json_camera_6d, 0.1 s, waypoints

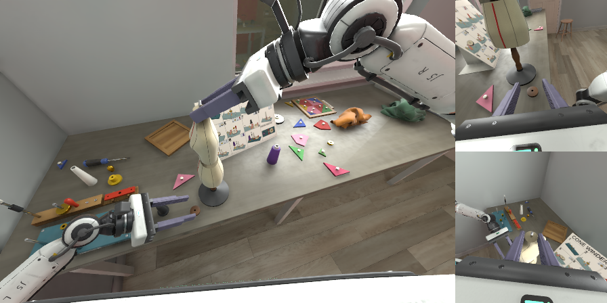R -56 -89 326, -77 22 60, 29 -72 63, 35. L -135 191 516, 75 5 66, 47 67 -58, 60. Base. Camera 1352, 0 -66 -75
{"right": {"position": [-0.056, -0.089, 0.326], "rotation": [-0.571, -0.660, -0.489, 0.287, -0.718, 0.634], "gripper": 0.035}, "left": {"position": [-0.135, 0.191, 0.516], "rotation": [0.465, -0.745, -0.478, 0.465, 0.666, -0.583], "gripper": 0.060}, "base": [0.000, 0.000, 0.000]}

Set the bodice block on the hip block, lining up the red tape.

{"right": {"position": [-0.055, -0.084, 0.333], "rotation": [-0.585, -0.659, -0.472, 0.290, -0.714, 0.638], "gripper": 0.026}, "left": {"position": [-0.135, 0.190, 0.516], "rotation": [0.468, -0.745, -0.476, 0.460, 0.665, -0.588], "gripper": 0.060}, "base": [0.000, 0.000, 0.000]}
